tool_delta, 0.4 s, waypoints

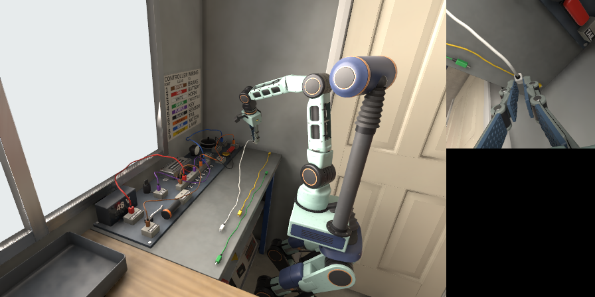R 197 511 1313, 25 92 31, -50 -16 85, 12. Base. Camera 678, 1 40 91, 100 -3 0

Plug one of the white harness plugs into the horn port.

R547525451508543540488 B500500500
